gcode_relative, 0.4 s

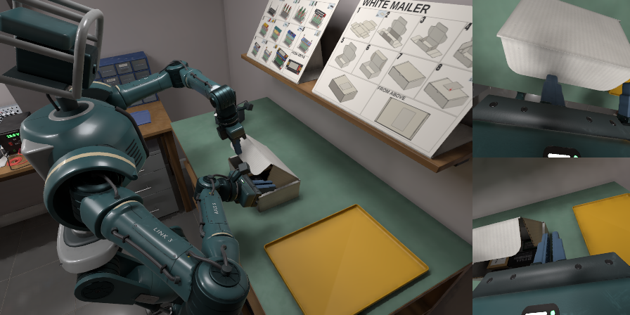R 466 -198 149, 92 5 -39, 4 -100 -3, 7. L 448 -12 171, 17 -1 -99, 2 -100 1, 0. Base. Camera 179 -697 703, 28 74 -61, 91 -41 -8

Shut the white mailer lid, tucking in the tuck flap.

T1 G91 G1 X21.9 Y-3.3 Z21.1 A7.6 B14.0 C5.9 S10.3
T2 G91 G1 X4.0 Y0.5 Z-4.9
